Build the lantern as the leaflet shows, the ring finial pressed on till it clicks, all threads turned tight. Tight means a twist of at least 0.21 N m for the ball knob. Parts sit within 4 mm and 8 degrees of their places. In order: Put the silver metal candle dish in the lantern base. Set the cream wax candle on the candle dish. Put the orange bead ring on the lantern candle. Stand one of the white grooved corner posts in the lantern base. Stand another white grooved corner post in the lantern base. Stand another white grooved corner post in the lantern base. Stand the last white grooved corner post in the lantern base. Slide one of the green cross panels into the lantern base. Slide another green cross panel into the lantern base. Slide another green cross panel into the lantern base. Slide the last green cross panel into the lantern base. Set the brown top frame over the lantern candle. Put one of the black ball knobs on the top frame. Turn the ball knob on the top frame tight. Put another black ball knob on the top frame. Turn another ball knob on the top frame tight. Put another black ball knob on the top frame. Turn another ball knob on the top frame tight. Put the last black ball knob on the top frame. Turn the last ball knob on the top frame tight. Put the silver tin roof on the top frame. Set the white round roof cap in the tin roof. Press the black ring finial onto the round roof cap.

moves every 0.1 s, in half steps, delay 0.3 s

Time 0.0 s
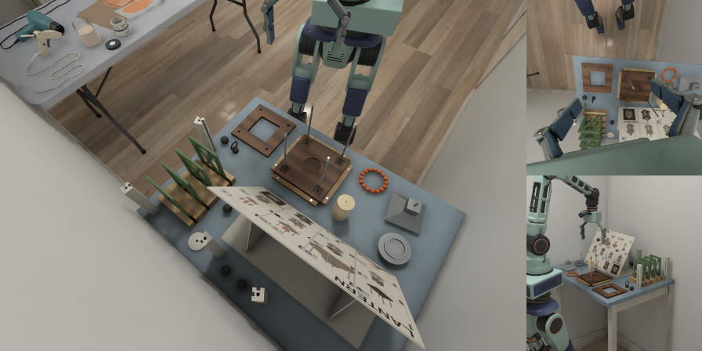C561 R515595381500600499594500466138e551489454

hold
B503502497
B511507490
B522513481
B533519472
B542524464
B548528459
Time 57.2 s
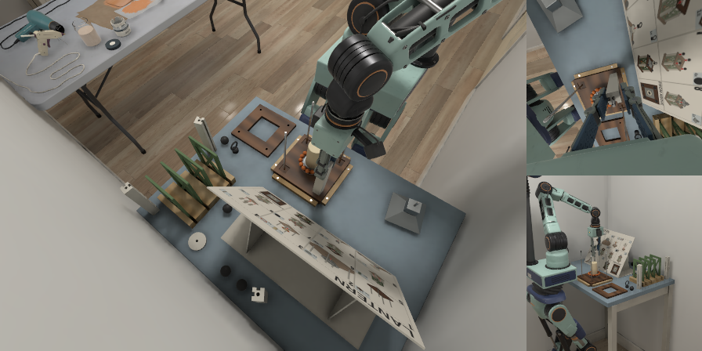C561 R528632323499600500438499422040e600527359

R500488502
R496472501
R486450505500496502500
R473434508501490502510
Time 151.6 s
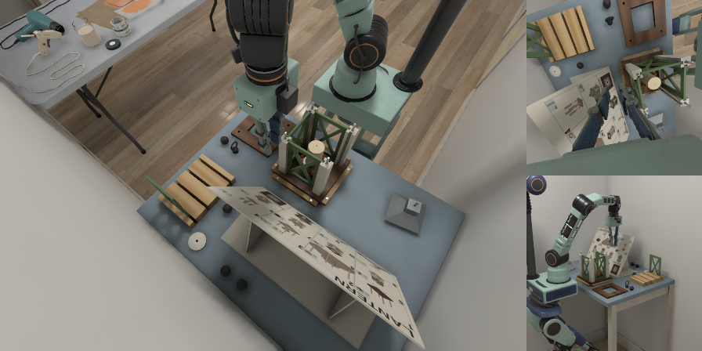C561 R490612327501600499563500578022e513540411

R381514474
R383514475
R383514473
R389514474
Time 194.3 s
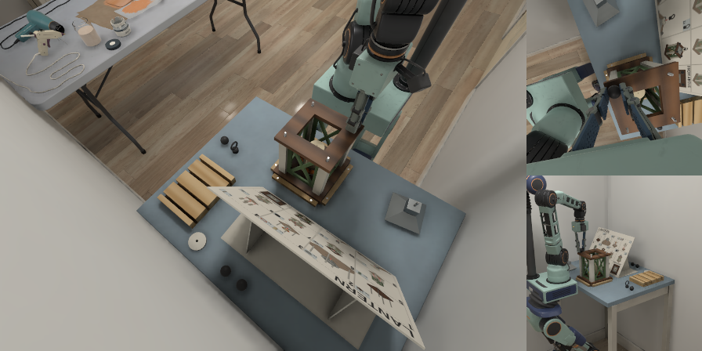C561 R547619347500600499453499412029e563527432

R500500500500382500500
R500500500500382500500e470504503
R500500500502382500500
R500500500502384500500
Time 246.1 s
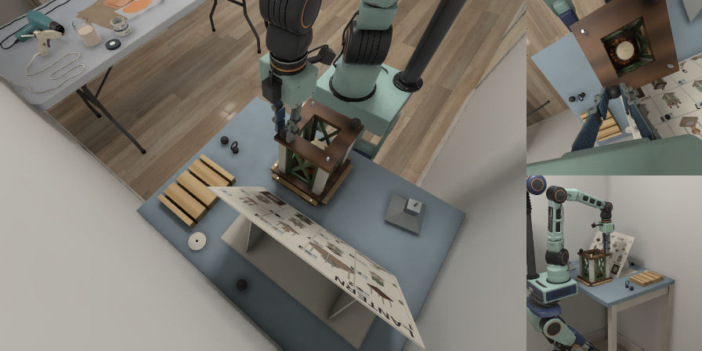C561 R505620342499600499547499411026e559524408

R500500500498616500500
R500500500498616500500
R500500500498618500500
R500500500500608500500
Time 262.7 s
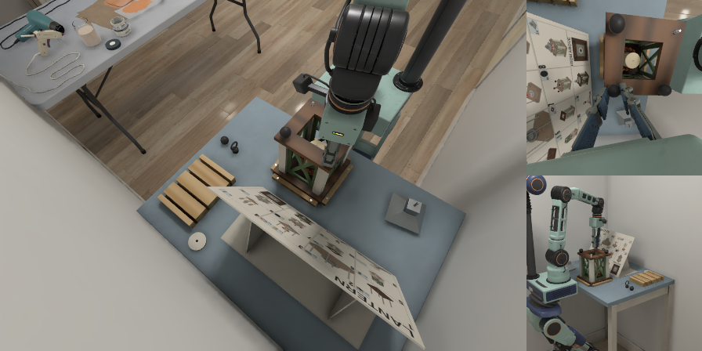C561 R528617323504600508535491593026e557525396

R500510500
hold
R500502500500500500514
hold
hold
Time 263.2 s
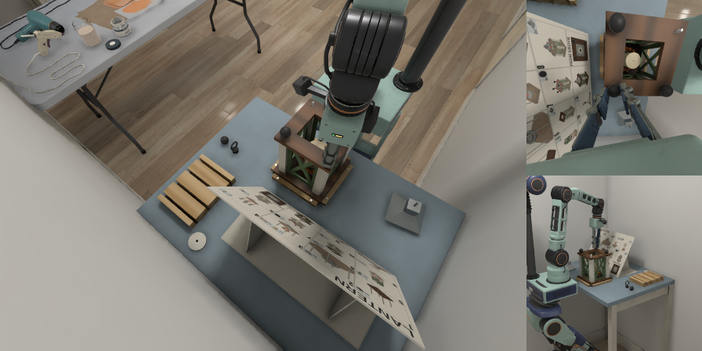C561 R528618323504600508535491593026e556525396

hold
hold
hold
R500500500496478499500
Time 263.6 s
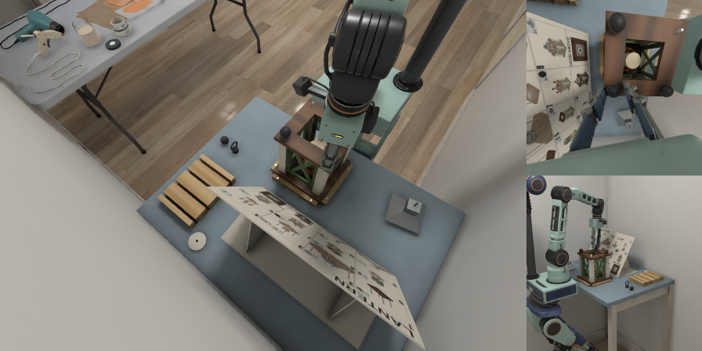C561 R528619323504600509535491593041e556526396

R500500500495452497500
R500500502493424496500
R500500502490406498500
R499500504490396500500
R498502501490400500500
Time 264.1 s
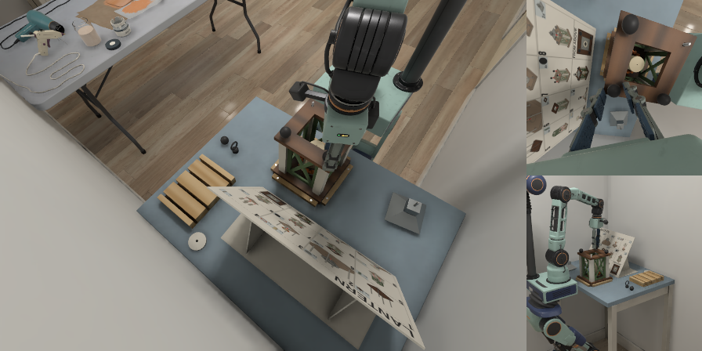C561 R528619323503600506502494600041e557525398

R498502500492418500500
R500500500496440501460
R502500500498468501500
hold
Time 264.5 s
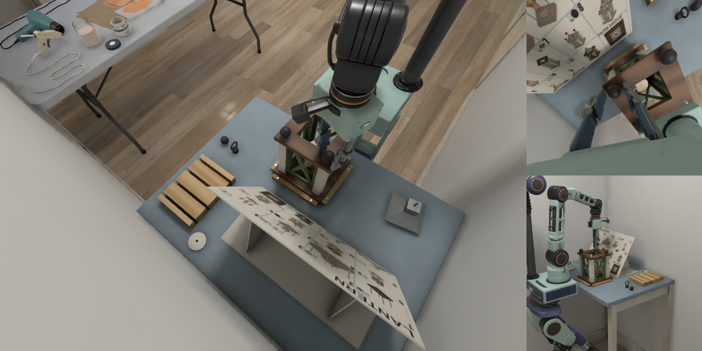C561 R528619323500600500436500577041e560525402

R500500500500498500500
hold
hold
R500500500500508500500
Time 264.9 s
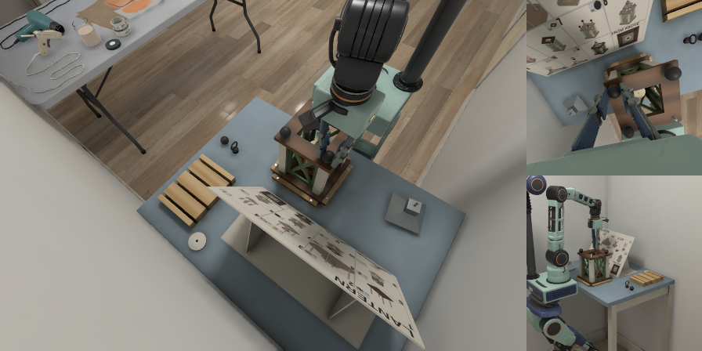C561 R528619323500600499425501566027e561525402

R500500500500550500500
R500500500500594500500
R500500500500612498500
R500500500500614498500
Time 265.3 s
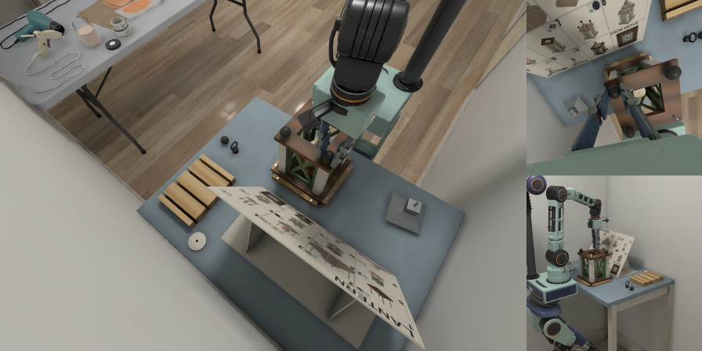C561 R528619323500600499430501572027e561525402

R500500502500616500500
R500500502500616500500
R500500502500616500500
R500500502500616500500
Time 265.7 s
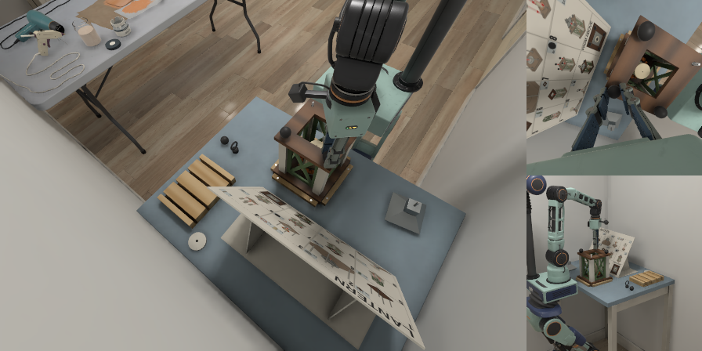C561 R528619323500600499506501600027e561525402

R500500502500616500500
R500500502500616500500
R500500502500618500500
R500500502500616500500
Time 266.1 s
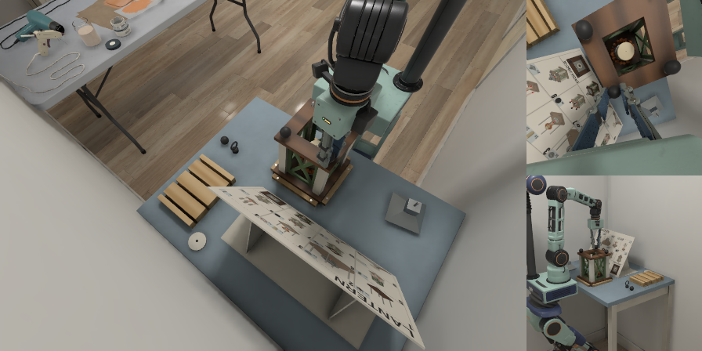C561 R528619323500600499587501549027e561525402

R500500502500616500500
R500500502500618500500
R500500502500618500500
R500500502500614500500
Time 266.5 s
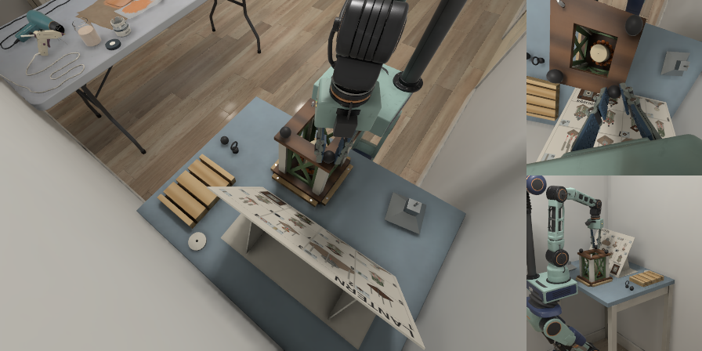C561 R528619323500600499593500464027e561525402

R500500502500616500500
R500500502500618500500
R500500500500616500500
R500500500500616500500
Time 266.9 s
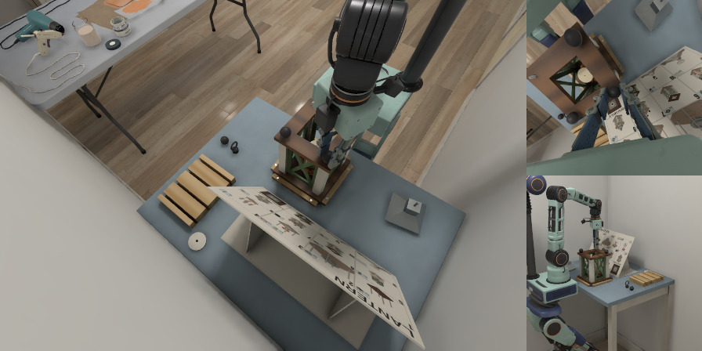C561 R528619323500600499531499405027e561525402

R500500500500616500500
R500500500500610500500
R500500500500566500500
R500500500500524500500
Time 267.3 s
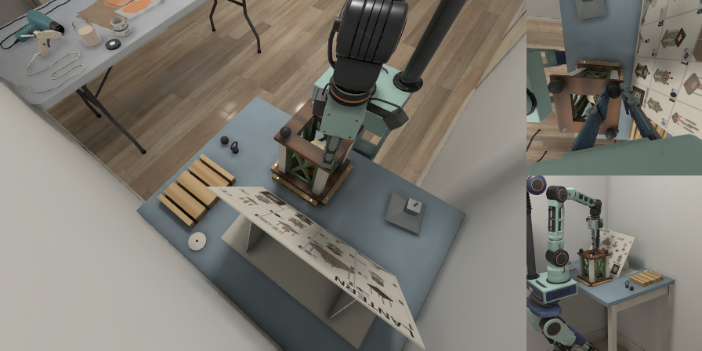C561 R528619323500600499446499416027e561525402

hold
hold
R500500500500450500510
R500500500500400500507
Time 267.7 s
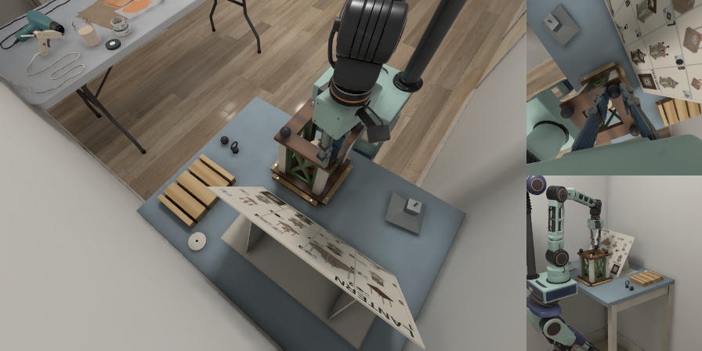C561 R528619323500600499423499436027e561525402

R500500500500386500500
R500500500500384500500
R500500500500382500500
R500500500500382500500
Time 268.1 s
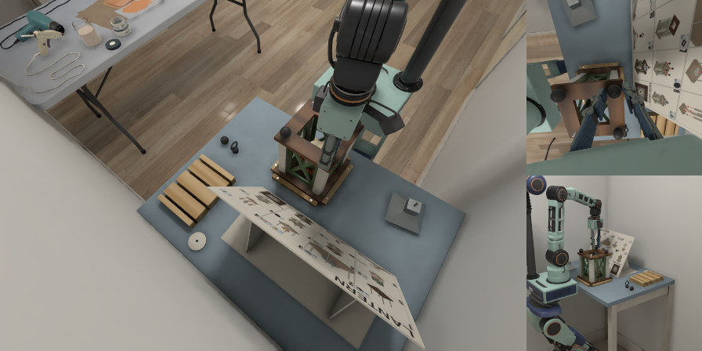C561 R528619323500600499471499404034e561525402

R500500500500386500500
R502500500500386500500
R502500500500384500500
R500500500500384500500
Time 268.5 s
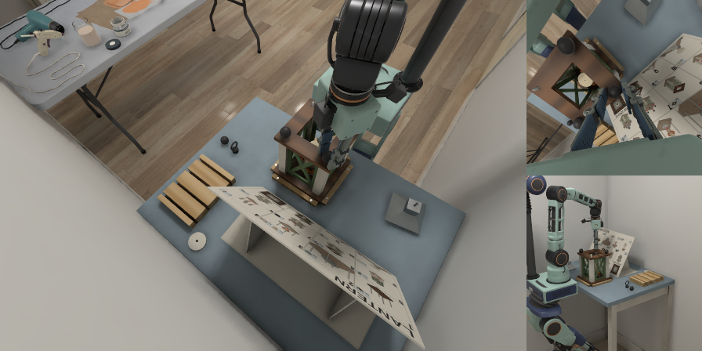C561 R528619323500600499556499417034e561525402

R498500500500382500500
R498500500500384500500
R500500500500384500500
R500500500500384502500
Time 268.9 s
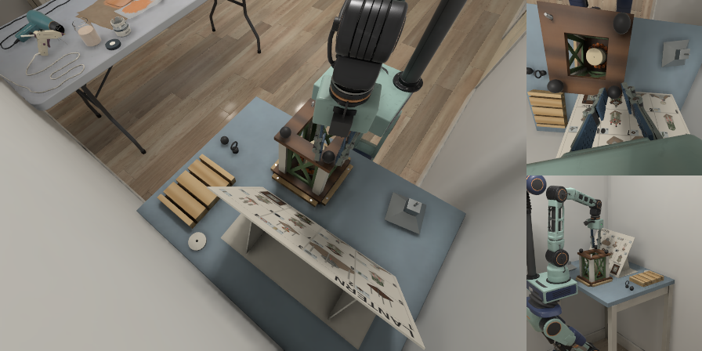C561 R528619323500600499600499491034e561525402

R500500500500384502500
R500498500500384500500
R500500500500382500500
R500500500500384500500
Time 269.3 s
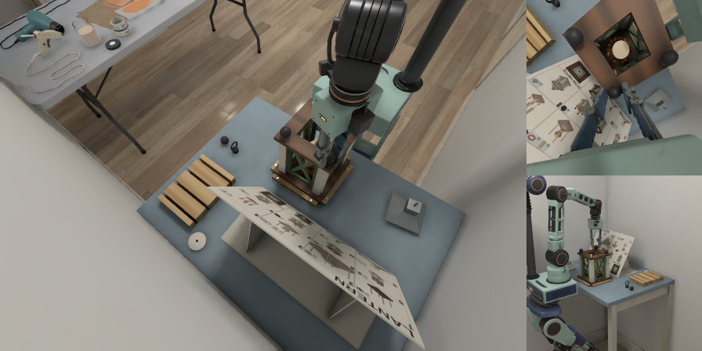C561 R528619323500600499571501571034e561525402

R502500500500384500500
R500500500500384500500
R500500500500384502500
R500500500500402502466
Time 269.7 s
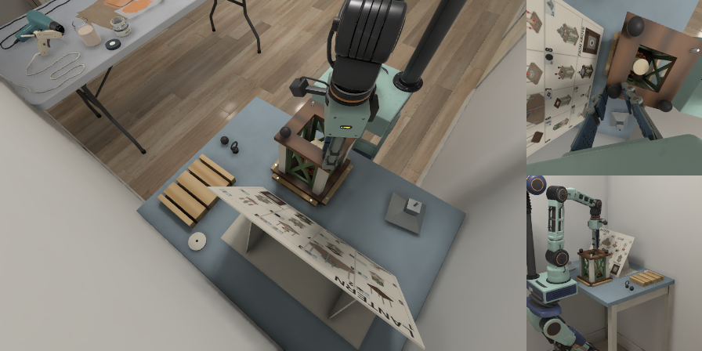C561 R528619323500600499490501599034e561525402

R500500500500482500500
R500500500500568500500
R500500500500608500500
R500500500500618500500
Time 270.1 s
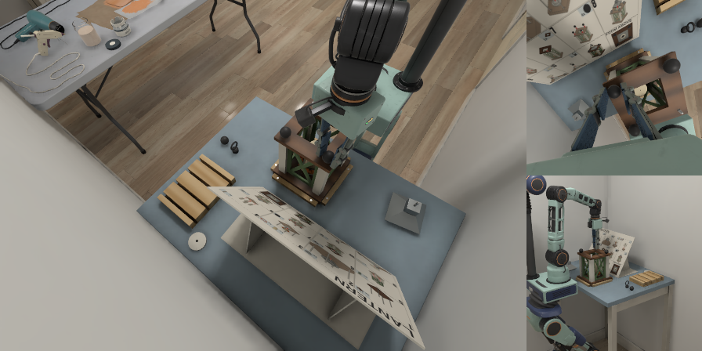C561 R528619323500600499438501578027e561525402

R500500502500618500500
R500500502500616500500
R500500502500616500500
R500500502500618500500
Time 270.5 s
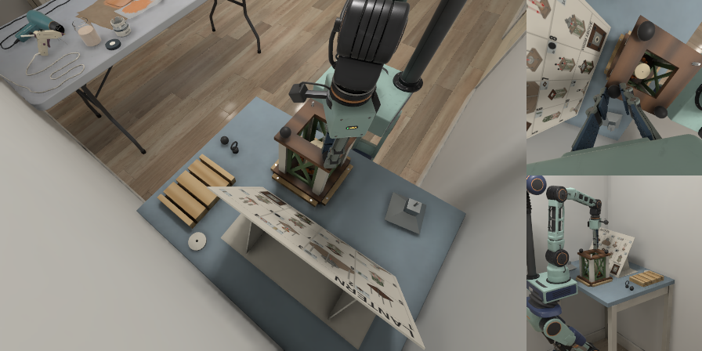C561 R528619323500600499518501598027e561525402

R500500502500616500500
R500500502500616500500
R500500502498616500500
R500500502498616500500
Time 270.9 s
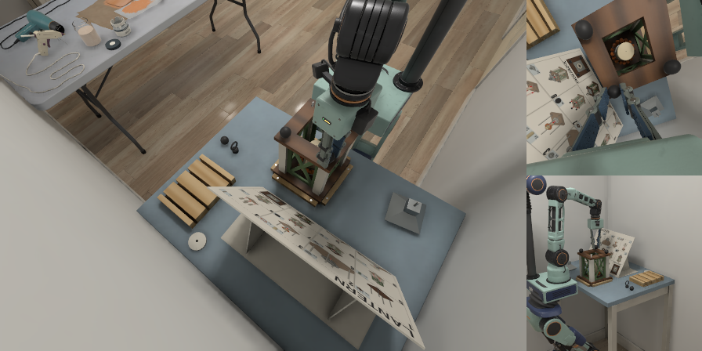C561 R528619323500600499587500549027e561525402

R500500502500618500500
R500500502500616500500
R500500502500616500500
R500500502500614498500
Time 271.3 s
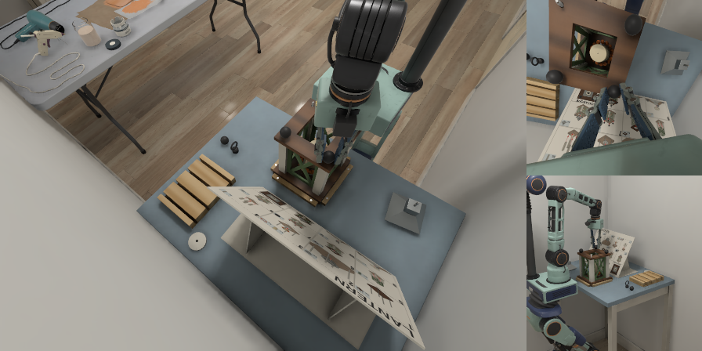C561 R528619323500600498593499464027e561525403

R500500502500616498500
R502500500500618500500
R502500500500616500500
R500500500500616498500
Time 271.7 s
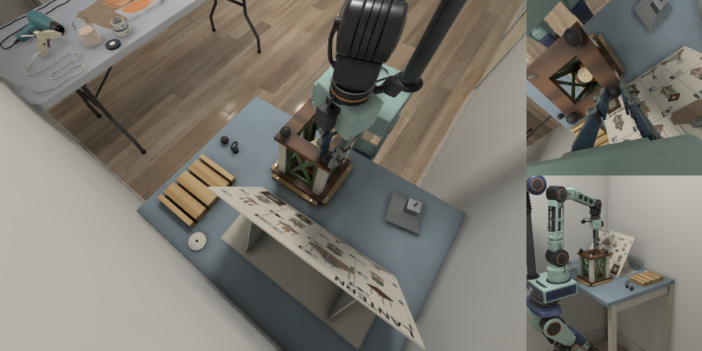C561 R528619323500600498542499409027e561525403

R500500500500616500500
R500500500500608500500
R500500500500568500500
R500500500500524500500
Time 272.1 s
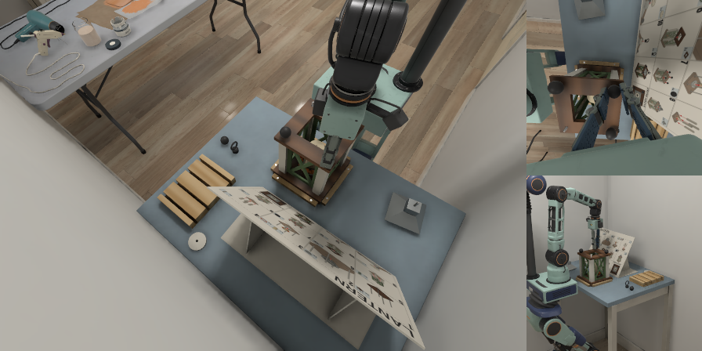C561 R528619323500600499447499415027e561525402

hold
hold
R500500500500450500510
R500500500500402500507
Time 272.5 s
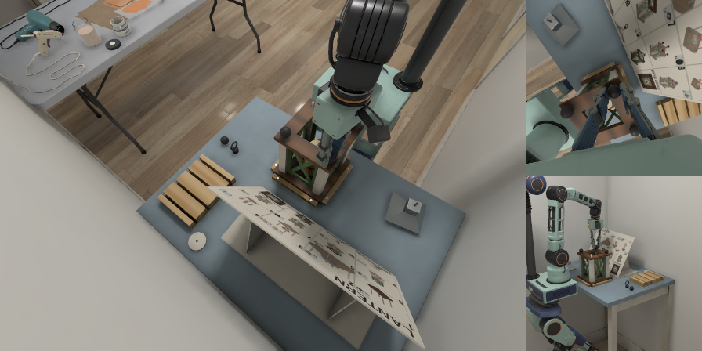C561 R528619323500600499424499435027e561525402

R500500500500384500500
R500500500500384500500
R500500500500382500500
R500500500500384500500
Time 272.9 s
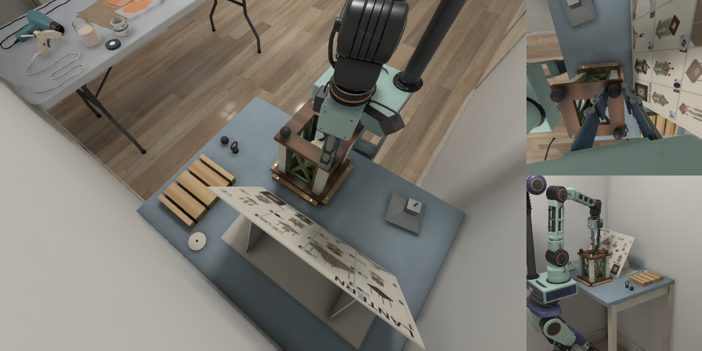C561 R528619323500600499471499404034e561525402

R500500500500384500500
R500500500500384500500
R500500500500384500500
R500500500500384500500
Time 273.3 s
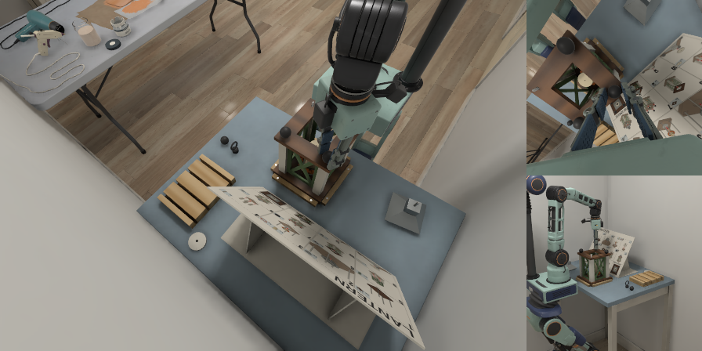C561 R528619323500600498556499417034e561525403

R500500500500384500500
R500500500500384500500
R500500500500384502500
R500500500500384502500
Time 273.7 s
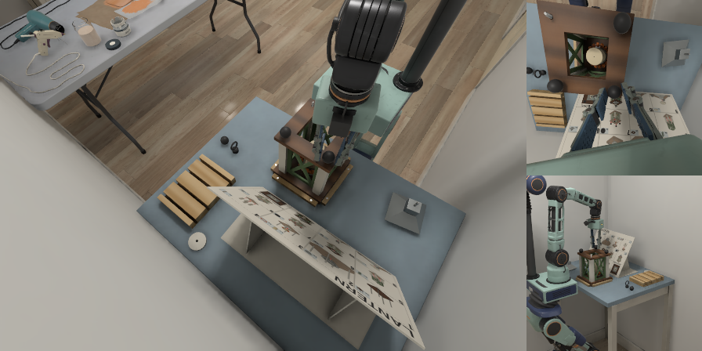C561 R528619323501600498600499491034e561525402

R500500500500384500500
R500500500500384500500
R500500500500386502500
R500500500500384502500
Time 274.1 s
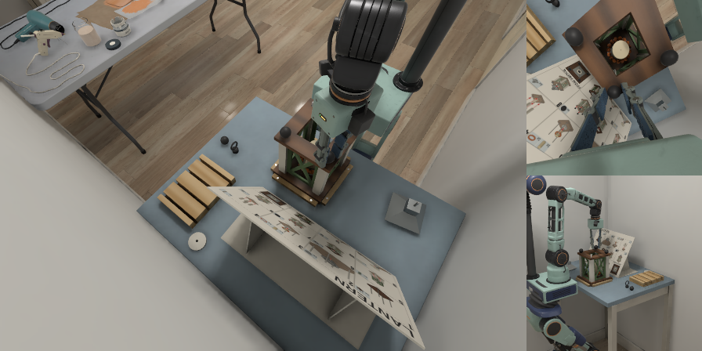C561 R528619323501600499570501571034e561525402

R500500500500384500500
R500500500502384500500
R500500500500384500500
R500500500500402500466
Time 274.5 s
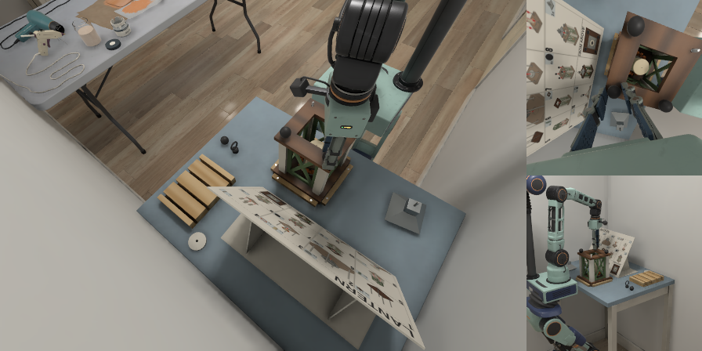C561 R528619323500600499490501599034e561525402

R500500502500482500500
R500500500500568500500
R500500500500610500500
R500500500500618500500
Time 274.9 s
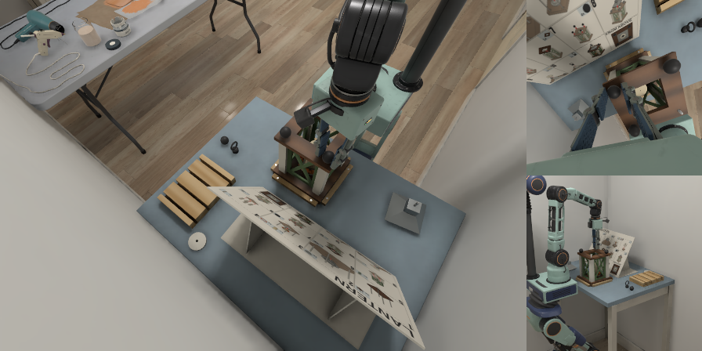C561 R528619323500600499437501578028e560525402

R500500500500618500500
R500500502500616500500
R500500502500618500500
R500500502500618500500
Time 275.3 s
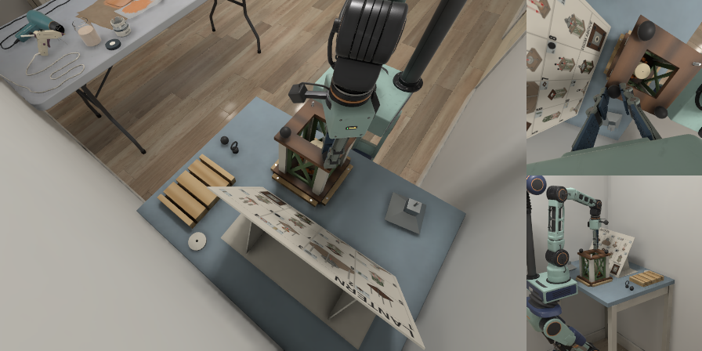C561 R528619323500600499506501600026e560525402

R500500502500616500500
R500500502500614500500
R500500502500616500500
R500500502500616500500
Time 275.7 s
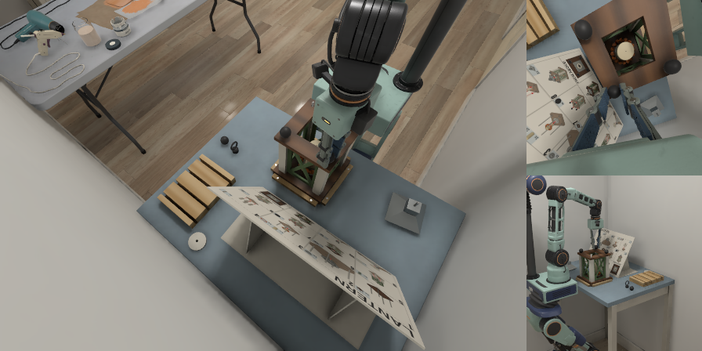C561 R528619323500600499587501549026e561525402

R500500502500616500500
R500500502500618500500
R500500502500618500500
R500500502500616500500
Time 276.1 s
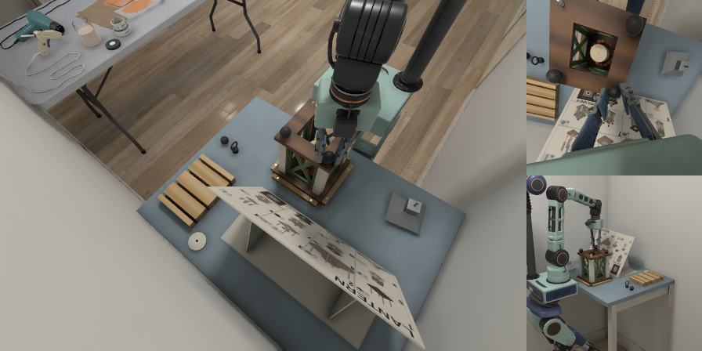C561 R528619323500600499593500464026e561525402

R500500502500616500500
R501500502500616500500
R502500500498616500500
R500500500498618500500
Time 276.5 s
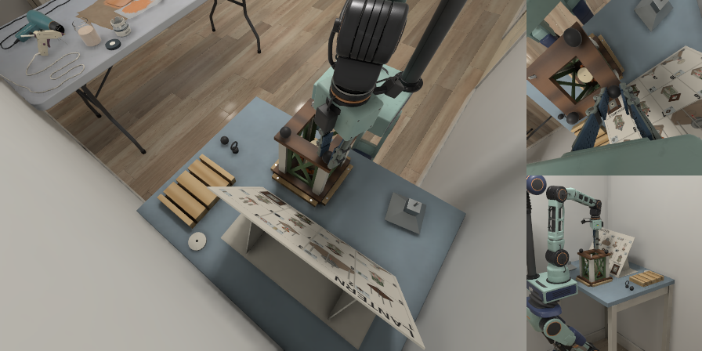C561 R528619323500600499531499405026e561525402

R500500500500616500500
R500500500500608500500
R500500500498568500500
hold
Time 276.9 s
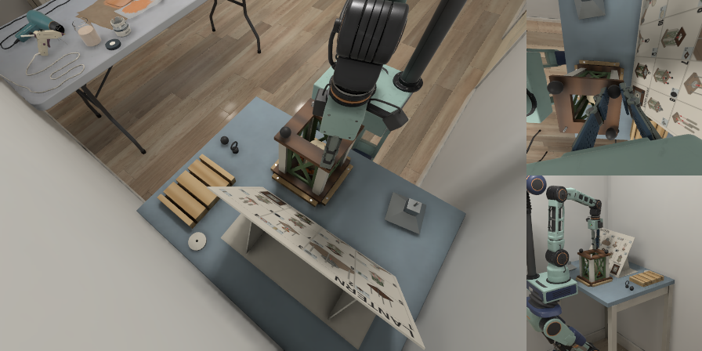C561 R528619323500600499447499415026e561525402

R500500500500504500500
hold
hold
R500500500500450500510
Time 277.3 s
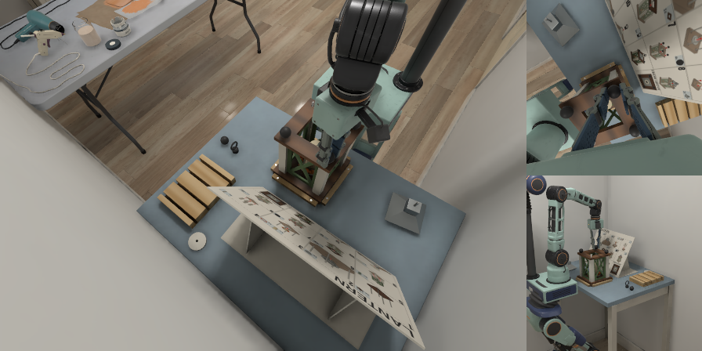C561 R528619323500600499424499435026e561525402

R500500500500402500508
R500500500500386500500
R500500500500384500500
R500500500500384500500
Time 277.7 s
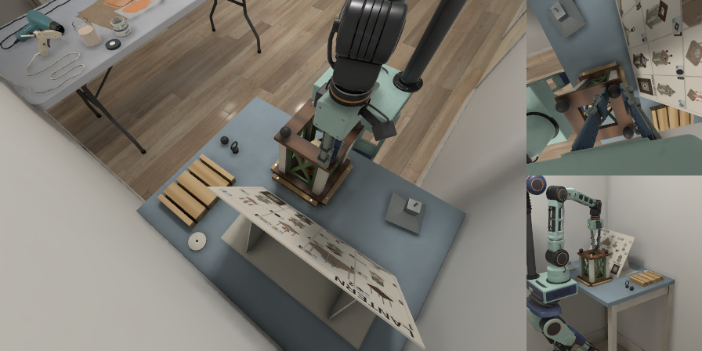C561 R528619323500600499452499412035e561525402

R500500500500384500500
R500500500500384500500
R500500500500382502500
R500500500500384502500
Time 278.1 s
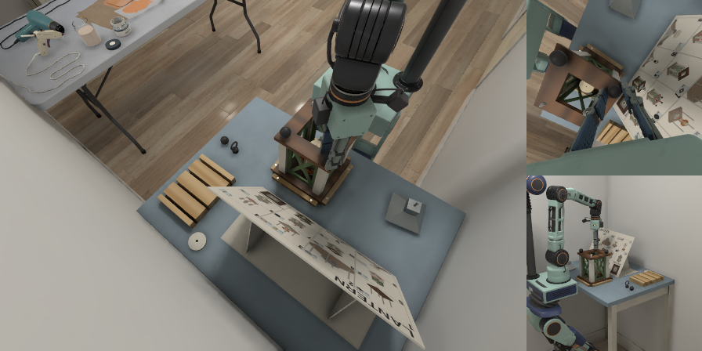C561 R528619323500600499536499407034e561525402

R502500500500386500500
R500500500500384500500
R500500500500384500500
R500500500502384500500
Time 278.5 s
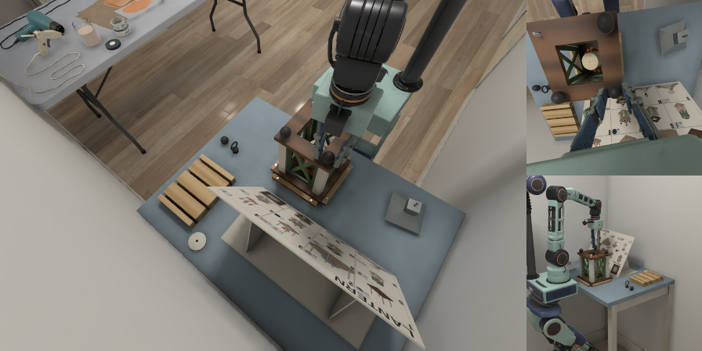C561 R528619323500600498595499469034e561525403

R500500500502384500500
R500500500500384500500
R500500500500384500500
R500500500500384500500
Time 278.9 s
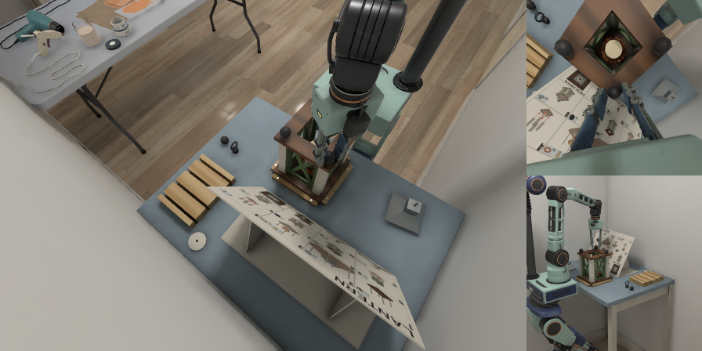C561 R528619323500600499584500554034e560525402

R500500500500384500500
R500500500500384500500
R500500500500384500500
R500500500500384500500
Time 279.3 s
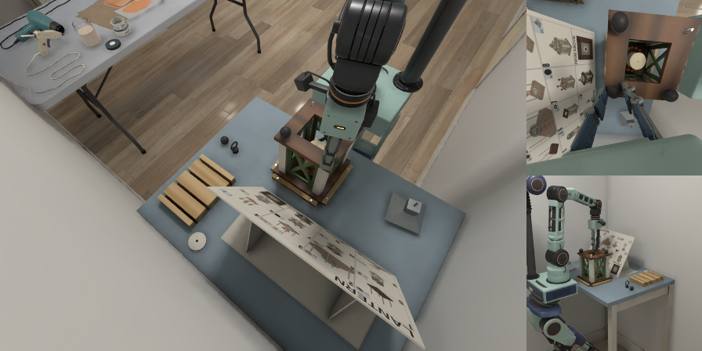C561 R528619323500600499512501599034e560525402

R500500500498400500466
R500500500498482500500
R500500500500570500500
R500500500500608500500
